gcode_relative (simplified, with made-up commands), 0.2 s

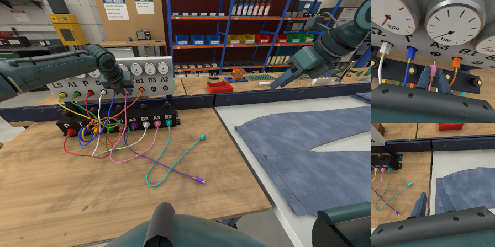R 459 -372 301, 51 13 -85, 25 -97 1, 32. L 690 180 200, 57 -1 -82, -1 -100 1, 18. Base. Camera 114 -13 456, 77 -11 -63, -15 -99 0

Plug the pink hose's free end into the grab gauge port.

T2 G91 G1 X3.0 Y-0.5 Z-3.4 A0.0 B0.0 C0.0 S0.3
